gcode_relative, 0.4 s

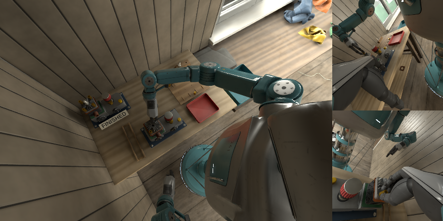R 482 -84 206, 1 9 -100, -43 90 7, 6, tips 15 34 124, 24 54 125, 6 57 126. L 280 183 173, 0 0 -100, -34 94 0, 64, tips 15 7 124, 15 -100 125, 7 -44 75. Base. Camera 303 118 993, 16 -31 -94, -92 -39 -3

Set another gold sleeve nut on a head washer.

T1 G91 G1 X-0.4 Y0.0 Z-2.4 A0.0 B0.0 C0.0 S7.2
T1 M100 (thumb) 0.9 -12.4 3.7
T1 M100 (index) 0.4 3.4 0.8
T1 M100 (middle) 1.6 7.8 3.1
T2 G91 G1 X0.0 Y0.0 Z0.0 A0.0 B0.0 C0.0 S64.6
